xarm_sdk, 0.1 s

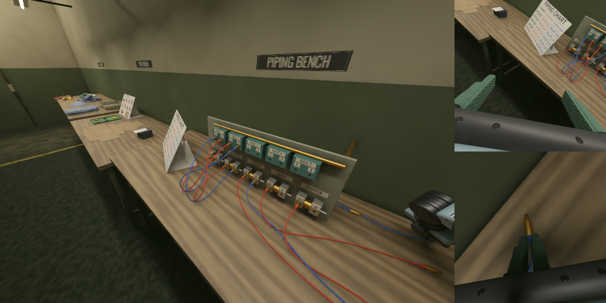R 479 -703 890, 8 -58 -81, -99 -12 -1, 9. L 360 516 1251, 83 -9 -55, -11 -99 0, 110. Base. Camera 168 0 1406, 87 0 -49, 0 -100 0
right.set_servo_cartesian([479.4, -702.5, 889.8, -179.1, -35.7, -83.9])
right.set_gripper_position(67)
left.set_servo_cartesian([360.0, 515.7, 1251.0, -179.6, -56.8, -6.5])
left.set_gripper_position(850)
base.move(0.0, 0.0, 0.0)

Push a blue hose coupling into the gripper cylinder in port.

right.set_servo_cartesian([426.2, -697.6, 890.8, -179.3, -35.3, -83.9])
right.set_gripper_position(1)
left.set_servo_cartesian([360.0, 515.6, 1251.4, -179.5, -56.8, -6.5])
base.move(0.1, 0.0, 0.0)
